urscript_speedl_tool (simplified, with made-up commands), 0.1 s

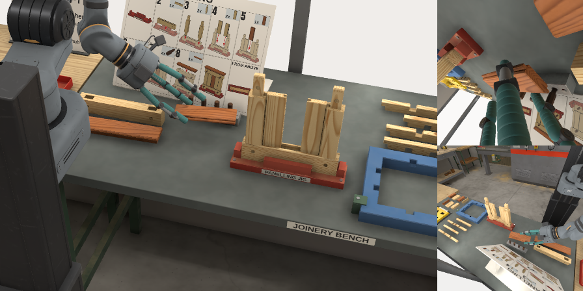R -47 1031 1390, 77 64 -8, -63 77 9, 68. Base. Camera 1914, 2 64 77, 100 -3 0

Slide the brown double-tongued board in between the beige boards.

speedl(in_tool([0.003, -0.045, -0.032, -0.02, 0.20, 0.95]), a=5)
rq_move(141)
set_base([0.000, 0.000, 0.00])
